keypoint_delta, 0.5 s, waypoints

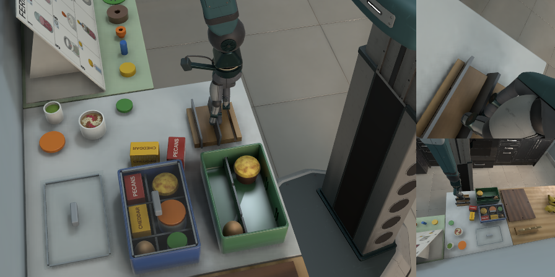R 33 1041 878, 2 80 -60, 5 60 80, 0, tips 36 47 121, 21 46 121, 6 38 69. Camera 1076, 0 78 62, 100 0 0

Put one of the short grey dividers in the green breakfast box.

R500448500499500500499500500t492502500i500500500m500501499
